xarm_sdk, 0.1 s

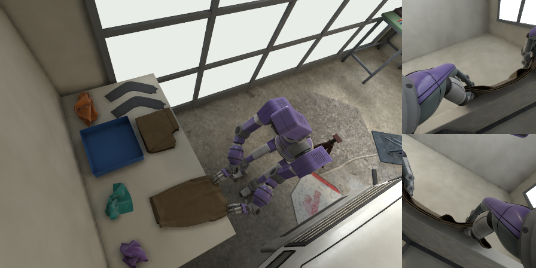R 539 1 3, 99 15 -9, 9 1 100, 0, tips 14 41 124, 22 54 126, 4 57 125, -13 50 122. L 538 190 2, 95 -30 -9, -9 3 -100, 0, tips 17 -44 122, 29 -54 125, 3 -53 125, -13 -49 122. Base. Camera 1005 236 1469, -33 -36 -87, -88 45 15
right.set_servo_cartesian([538.6, 0.7, 3.3, 95.1, 0.1, 98.4])
right.set_gripper_position(0)
right.move_thumb(14.3, 40.8, 123.8)
right.move_index(22.2, 54.4, 125.8)
right.move_middle(4.1, 56.7, 124.8)
right.move_ring(-12.6, 49.9, 121.8)
left.set_servo_cartesian([538.1, 190.4, 2.2, -95.4, 0.0, -107.8])
left.set_gripper_position(0)
left.move_thumb(16.5, -43.8, 122.5)
left.move_index(28.7, -54.1, 125.4)
left.move_middle(3.4, -52.7, 124.9)
left.move_ring(-12.8, -48.6, 121.8)
base.move(0.0, 0.0, 0.0)

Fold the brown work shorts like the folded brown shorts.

right.set_servo_cartesian([542.5, -0.4, 18.0, 99.6, -0.6, 97.9])
right.move_thumb(19.8, 73.7, 106.0)
right.move_index(19.0, 31.9, 114.9)
right.move_middle(4.6, 47.1, 120.6)
right.move_ring(-12.6, 49.8, 121.8)
left.set_servo_cartesian([540.9, 191.3, 17.0, -99.6, -1.4, -108.2])
left.set_gripper_position(5)
left.move_thumb(19.7, -73.2, 106.3)
left.move_index(19.2, -35.6, 117.0)
left.move_middle(4.4, -41.7, 119.9)
left.move_ring(-12.8, -47.6, 121.8)
base.move(-0.1, 0.0, 0.0)
